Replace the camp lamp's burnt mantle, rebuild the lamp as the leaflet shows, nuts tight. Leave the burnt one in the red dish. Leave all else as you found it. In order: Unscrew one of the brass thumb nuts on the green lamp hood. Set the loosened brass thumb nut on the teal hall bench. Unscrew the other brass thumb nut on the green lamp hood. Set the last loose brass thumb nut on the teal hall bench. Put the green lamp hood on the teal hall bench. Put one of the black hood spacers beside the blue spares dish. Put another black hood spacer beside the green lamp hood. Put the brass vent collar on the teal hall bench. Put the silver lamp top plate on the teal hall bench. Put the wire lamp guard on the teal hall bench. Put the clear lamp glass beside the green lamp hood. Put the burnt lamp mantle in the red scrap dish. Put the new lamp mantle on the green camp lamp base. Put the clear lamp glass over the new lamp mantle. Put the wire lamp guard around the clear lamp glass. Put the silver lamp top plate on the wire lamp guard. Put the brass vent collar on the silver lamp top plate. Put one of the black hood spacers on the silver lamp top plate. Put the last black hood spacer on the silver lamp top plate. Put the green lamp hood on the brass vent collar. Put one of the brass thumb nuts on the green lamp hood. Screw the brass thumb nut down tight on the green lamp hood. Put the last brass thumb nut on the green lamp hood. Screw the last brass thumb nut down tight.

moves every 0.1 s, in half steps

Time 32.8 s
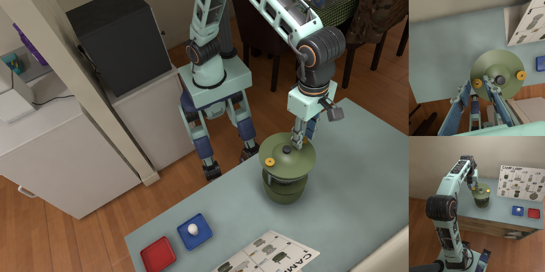C550 R543650359500600499413500451036e500554432

R500500500500620498500
R500500498500620500500e524504512
R500500500500620500500
R500500500500620498500
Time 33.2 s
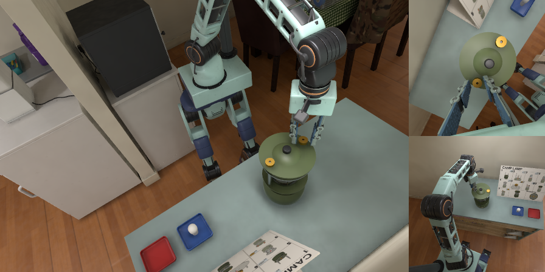C550 R543650359500600500404500527037e504555434

R498500500500620498500
R500500500500618498500
R502500500498620500500
R500500500498620500500
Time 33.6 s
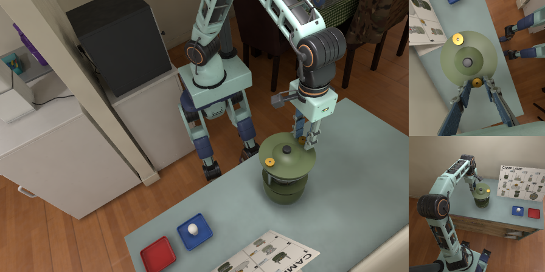C550 R543650359500600500472500596036e508555436

R500500502500618498500
R500500500500620498500
R500500500500612500500
R500500500500570500500
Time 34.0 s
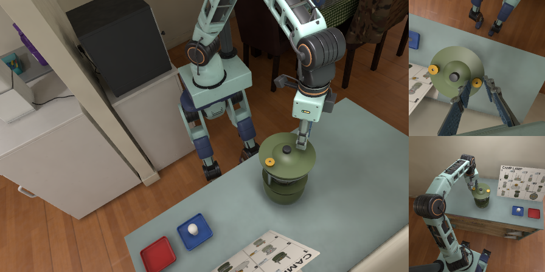C550 R543650359500600500546500589037e512557439

R500500500500524500500
hold
hold
R500500500500498500482
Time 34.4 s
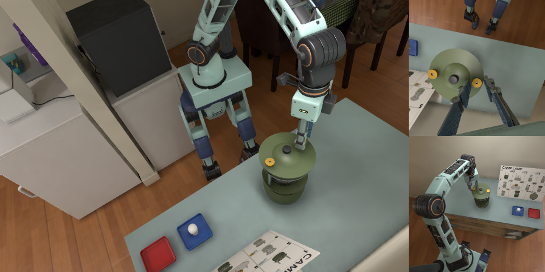C550 R543650359500600500555500583037e513557439

hold
hold
hold
hold
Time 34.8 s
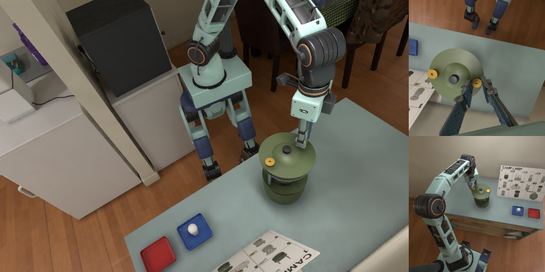C550 R543650359500600500555500584025e513557439

R500500500500500500491
R500500500500492500500
R500502500500450500500
R500502500500406502500e486496496
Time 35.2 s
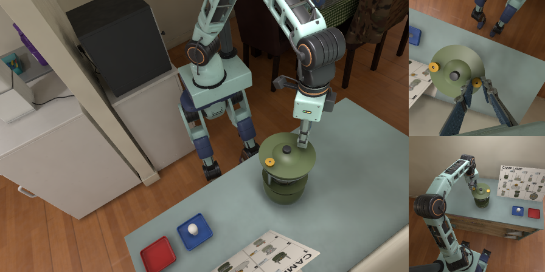C550 R543650359500600500532500595024e512557438

R500502500500386502500
R500504500500382502500
R500504500500382500500
R500504500502380500500
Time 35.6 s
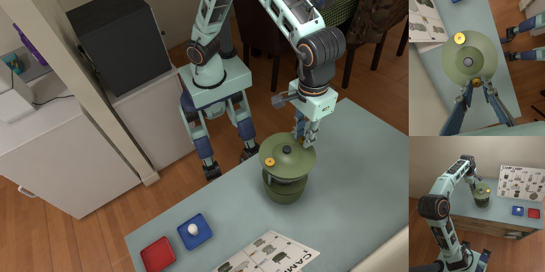C550 R543650359500600499447500585024e507555437

R500504500502378502500
R500504498500382502500
R500504498500380502500
R500504498502382502500
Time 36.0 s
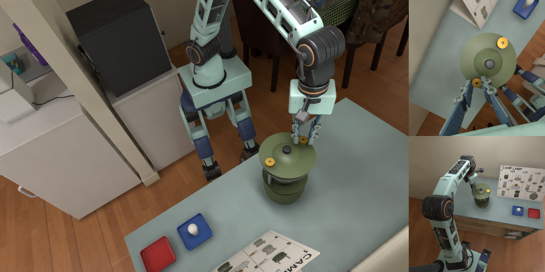C550 R543649359500600499401500511024e503554434

R500504498502380502500
R502504498502380502500
R502504498500380502500
R502504498500380502500
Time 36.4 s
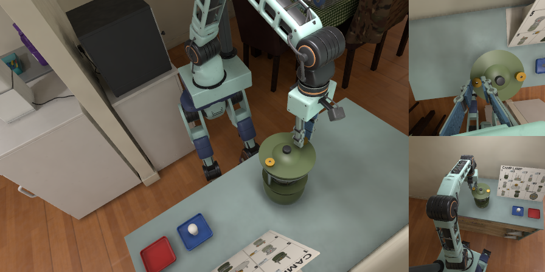C550 R543649359500600500429500430024e499554432

R502504498500378502500
R502504500500380502500
R502504500500380502500e492500494
R502504500500382502500
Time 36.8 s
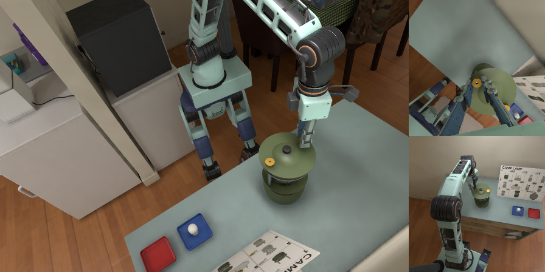C550 R543649359500600500511500401024e496554430

R502504500500382502500
R502504500502378502500
R502504500502380502500
R502502502502380502500
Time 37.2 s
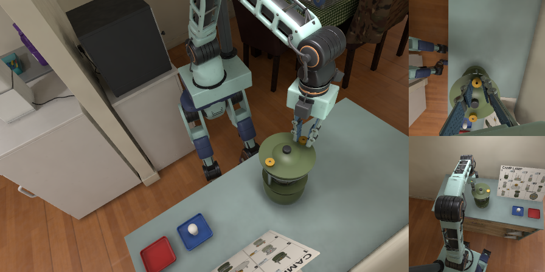C550 R543649359499600499584500446024e493554428

R500502502502380500500
R500502502502388500500
R500502502500428500500
hold
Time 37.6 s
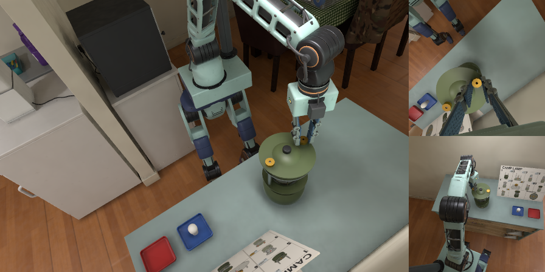C550 R543649359500600499600500509024e490554426

R500496500
R500492500502500502500
R500492502
hold
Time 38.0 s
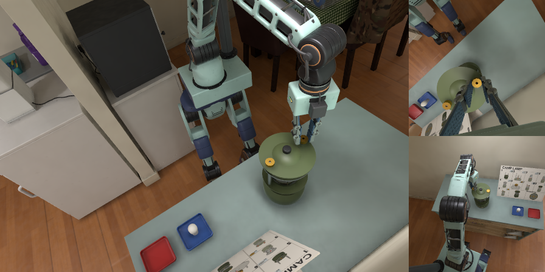C550 R543648359499600500600501509024e490554426

hold
R500486500
R500472500500502500500
R502472502500508498500
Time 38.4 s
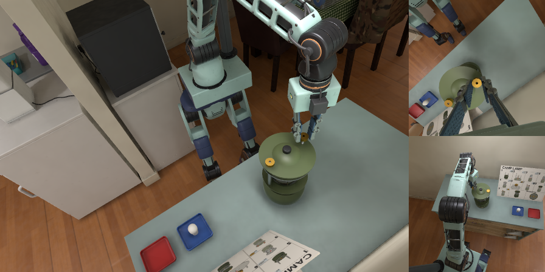C550 R543646359499600500600501508024e490554427

R502484502500516498500
R504492500500522500500
R504496500500526500500
R506498500500530500500
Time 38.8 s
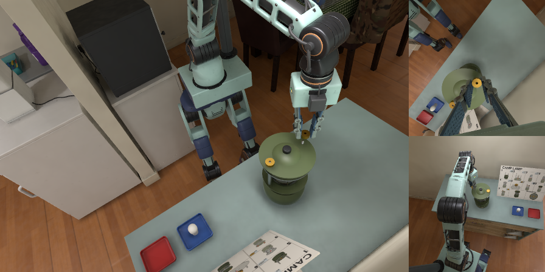C550 R544643360500600500600500490024e490554428

R508498502500534500500
R512500504500542500500
R516504504500552500500
R526512506498570500500
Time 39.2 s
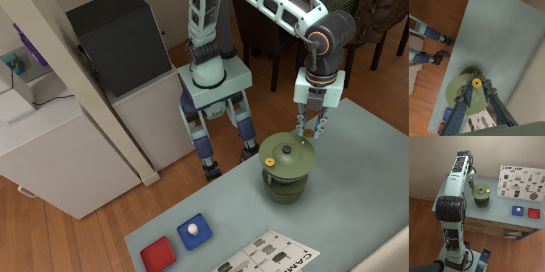C550 R547643361500600500590500456024e493554428

R534524508498584498500
R544542510500598498500
R552558512500608498500
R554574512498608498500e556522496
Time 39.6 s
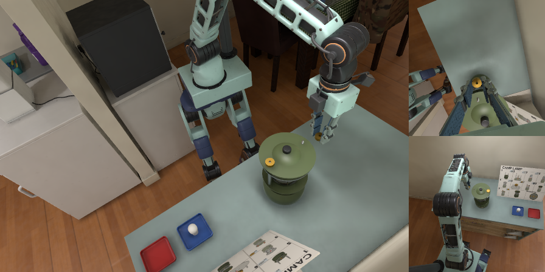C550 R557654363500600500536500407024e500557427

R550588512498606498500
R544598510498598498500
R536604508500590498500
R528606506500580498500
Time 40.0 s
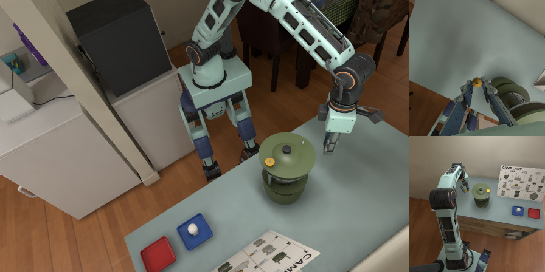C550 R565673365499600500473500404024e513564424

R522606506498574498500
R516602504498564498500
R510594502498552498500
R504576500500532498500
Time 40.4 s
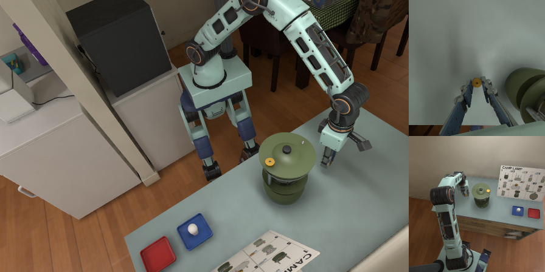C550 R569697366499600500429500429024e523573421

R502556500500514498500
R500536500
R500526502
R500516500
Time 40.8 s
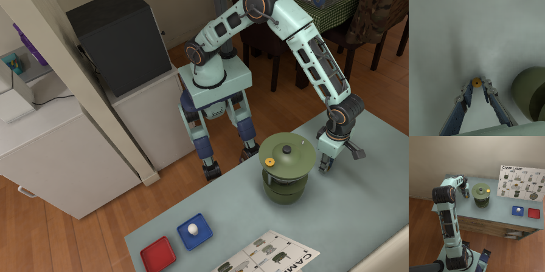C550 R569705366500600500427500432024e525578419

R500508500
hold
hold
R500508500500500502512
hold
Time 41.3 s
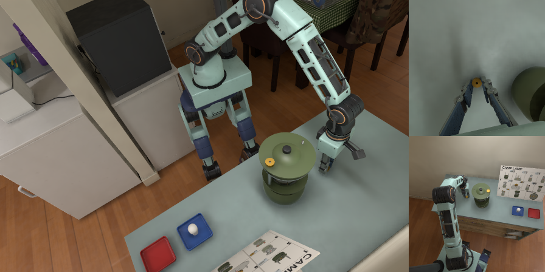C550 R569705366500600500427500432027e526578418

R500504500
hold
R498490500
R500480500
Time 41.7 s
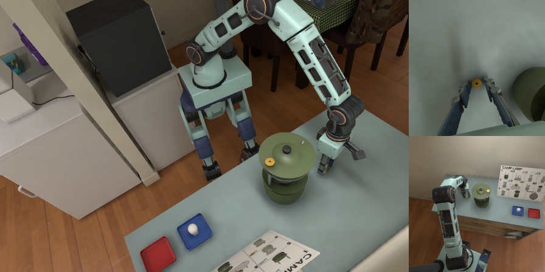C550 R569705366500600500427500432036e526578419

R500456500
R500430500
R498410500500502500500
R498398500500504500500
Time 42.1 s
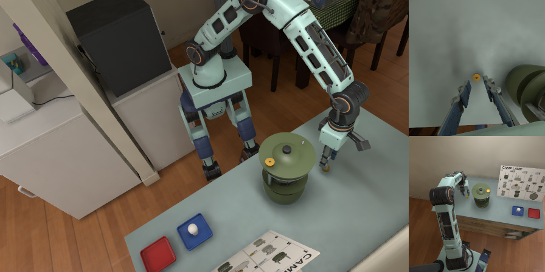C550 R569691366500600500426500432036e522572423

R494396500500518500500
R490396496500540500500
R482398492502560500500e486472534
R476400490502570500500
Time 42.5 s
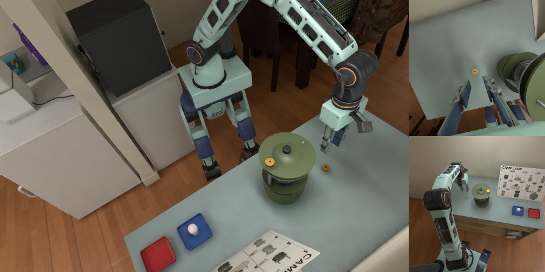C550 R566668365500600500411500455036e517563430

R466406486500576500500
R454410482500584500500
R442418476500594500500
R432430472502600500500
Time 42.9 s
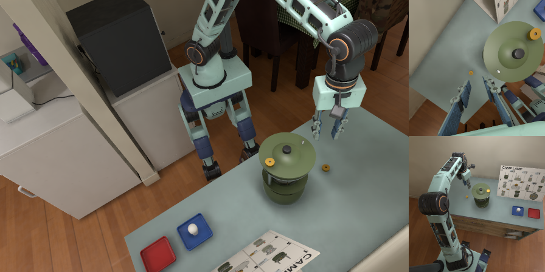C550 R557649361500600499401500516036e512558435

R426446470502602500500
R420460466500604500500
R418474466500606500500
R420488468500606500500
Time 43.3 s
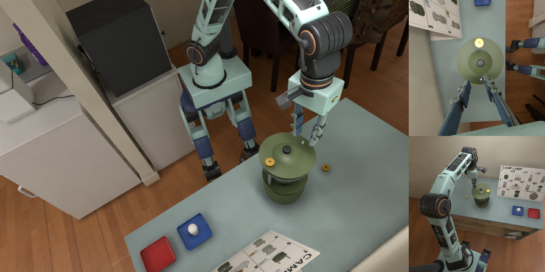C550 R540639354500600500442500581036e508556435

R424498468500606500500
R428508470500606500500
R434514474500604502500
R446518478500600502500e518514490
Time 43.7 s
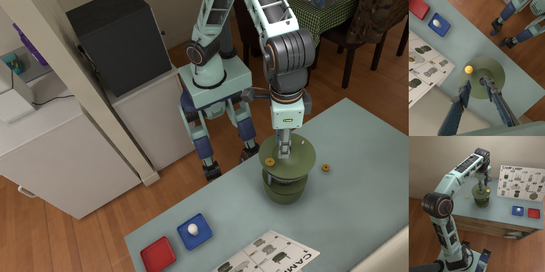C550 R524640347500600500517500599036e508557432

R462518484498588500500e520514494
R476516490498572500500e516510496
R486512494500552500500
R492510496500530502500
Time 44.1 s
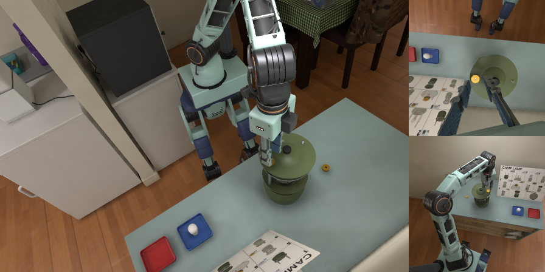C550 R518644344500600500566500575036e511560431

R496510498500516502500
R500504500498506500500
hold
hold
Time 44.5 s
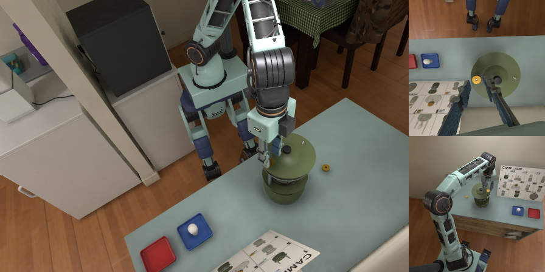C550 R518645344500600499572500570036e512560431

hold
R498508500
R498516500
R498520500
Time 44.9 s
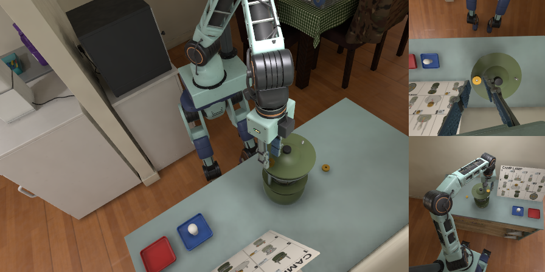C550 R518646344500600500571500570036e512560431

R500520500
R500516500
R500510500502500500482
hold
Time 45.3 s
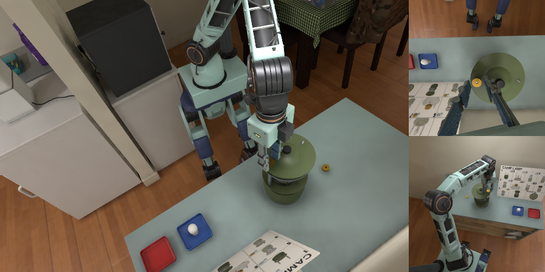C550 R518650344500600500571500570036e512561430

R500502500500500500500
hold
hold
hold
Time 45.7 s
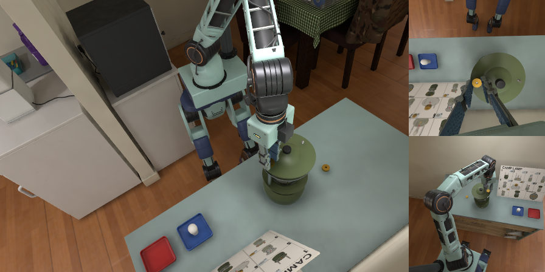C550 R518650344500600500571500570024e513561430

hold
hold
R500500500500492500492
R500500500500450500500
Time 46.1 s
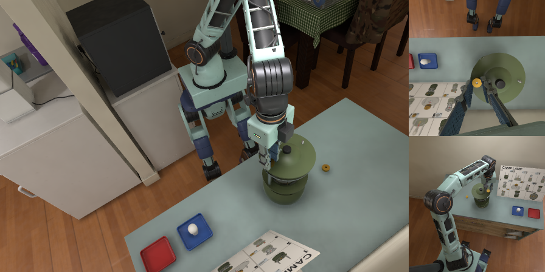C550 R518650344500600500570500572024e512561430

R500500500500406500500
R500500500500386500504
R500502500502380500500
R500502500502380500500
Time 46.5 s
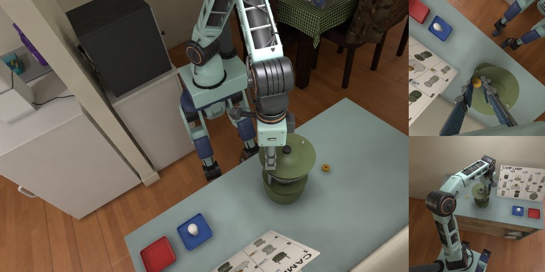C550 R518650344500600500499500600023e506558429

R500502500502382500500
R500502500500380500500
R500502500500382502500
R500502500502380502500
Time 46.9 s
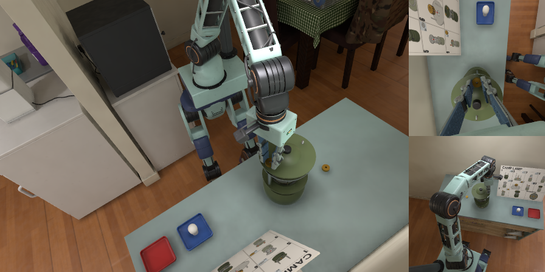C550 R518650344500600499421500562023e501557428

R500502500502380500500
R500502498502380500500
R500502500502380502500e488498494
R500502500500380502500
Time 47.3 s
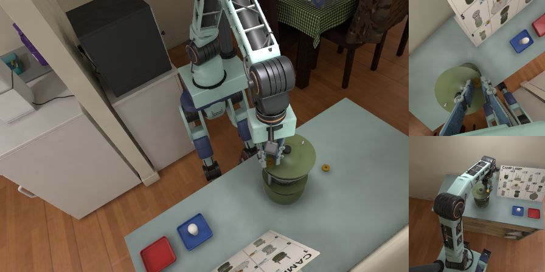C550 R518650344500600500401500488023e496556426

R500502500500380502500
R500502500502380502500
R500502500502382502500
R500502500502382500500
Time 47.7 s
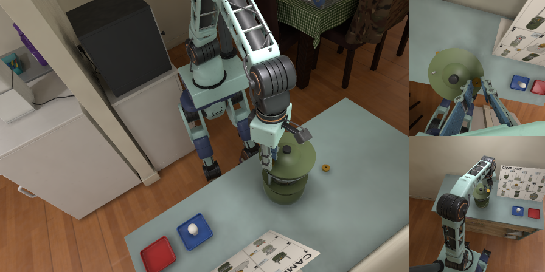C550 R518650344499600500457500410023e492555425

R500502500502378500500
R500500500502380502500
R500500500500382502500
R500500500502380500500
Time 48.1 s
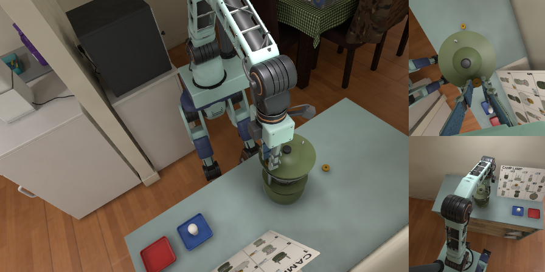C550 R518650344499600500544500410023e488555424

R500500500502380500500
R500500500502380500500
R500500500500388502513
R500500500500430502500
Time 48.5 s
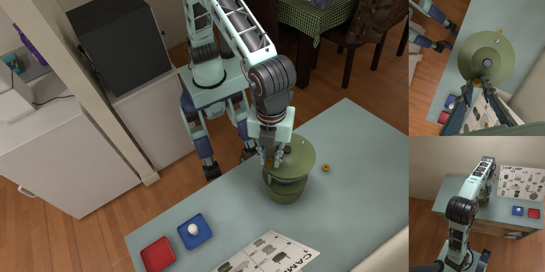C550 R518650344500600500597500476025e484555422

hold
hold
hold
hold
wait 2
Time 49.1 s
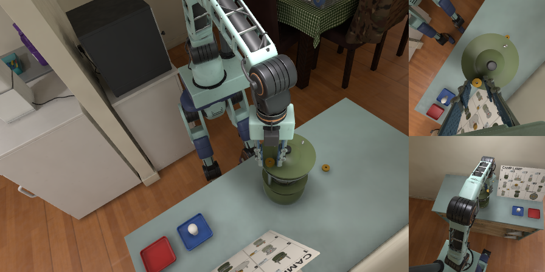C550 R518650344500600500599500487036e484555422

hold
R500498500500508500500
R500498500500548498500e514500506
R502500500500594498500
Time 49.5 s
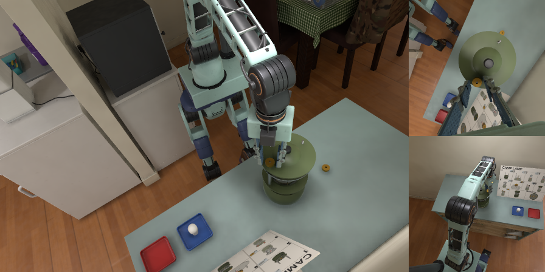C550 R518650344500600500596500472036e485555423

R502500500498614500500
R500500500498620500500
R500500500500620498500
R500502500500620498500
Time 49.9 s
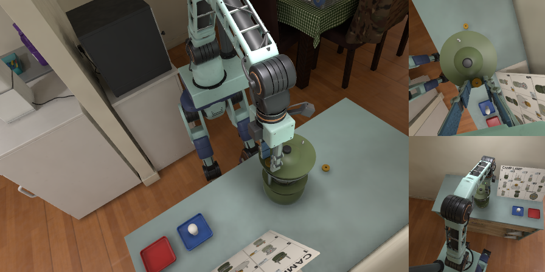C550 R518649344500600500540500408036e489555424

R500502500500620500500
R500500500500618500500
R500500500498620500500
R500500498498620500500
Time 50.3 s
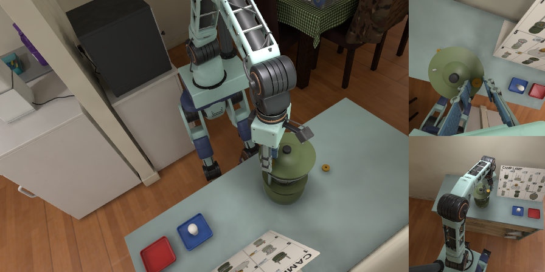C550 R518650344499600500444500417036e492555425

R500500500498618498500
R500500500500620498500
R500500500500620498500e526504506
R500500500500618500500
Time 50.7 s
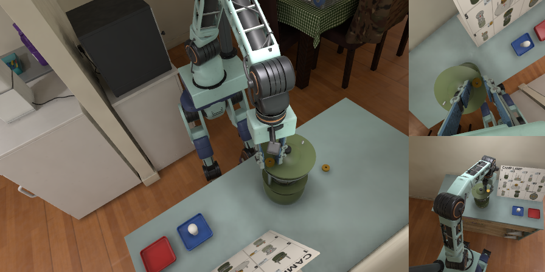C550 R518650344500600500400500493036e497556426

R500500500500618500500
R500500500498620500500
R500500500498620500500
R500500502498618498500
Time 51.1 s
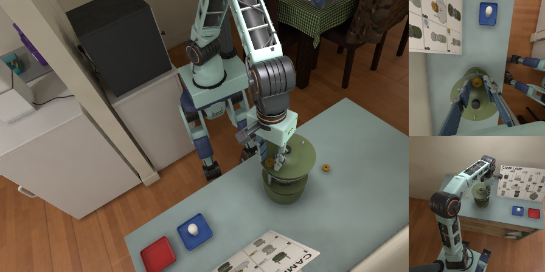C550 R518650344500600500432500574036e502557428

R500500500500618498500
R500500500500620500500
R500502500500620500500
R500500500498620500500e532512508
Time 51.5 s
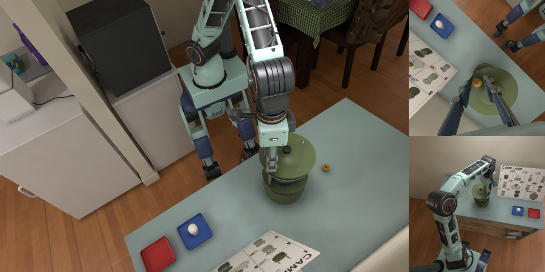C550 R518650344500600500515500599036e506558429

R498500500498618500500
R500500500500612498500
R500500500500570498500
hold
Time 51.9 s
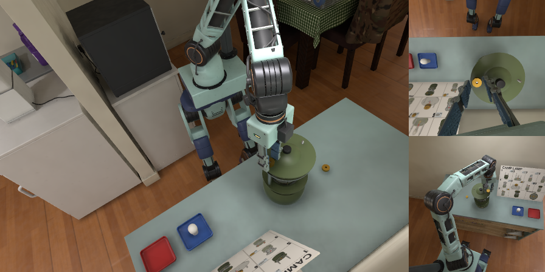C550 R518650344500600500572500570036e512561430

hold
hold
R500500500500500502483
hold
